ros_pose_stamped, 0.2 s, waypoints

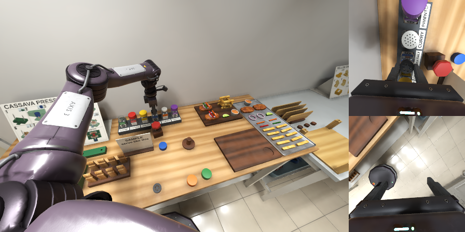R 360 -507 268, 0 0 -100, 0 -100 0, 110. L 618 351 112, 0 0 -100, -81 -59 -1, 38. Base. Head 20 44. Camera 127 25 620, 67 25 -70, 34 -94 0
right_pose: {position: {x: 0.3605, y: -0.5074, z: 0.2679}, orientation: {x: -1.000, y: 0.000, z: 0.000, w: 0.002}}
right_gripper: {position: 0.1100}
left_pose: {position: {x: 0.6182, y: 0.3507, z: 0.1125}, orientation: {x: -0.891, y: 0.453, z: -0.001, w: 0.003}}
left_gripper: {position: 0.0377}
base: {forward: 0.0000, left: 0.0000, turn_left: 0.000}
head: {pan: 0.352, tilt: 0.775}

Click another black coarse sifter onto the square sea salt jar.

right_pose: {position: {x: 0.3633, y: -0.5064, z: 0.2682}, orientation: {x: -1.000, y: 0.000, z: 0.001, w: 0.001}}
left_pose: {position: {x: 0.6187, y: 0.3506, z: 0.1160}, orientation: {x: -0.891, y: 0.454, z: 0.002, w: 0.000}}
left_gripper: {position: 0.0204}
base: {forward: 0.0000, left: 0.0002, turn_left: 0.000}
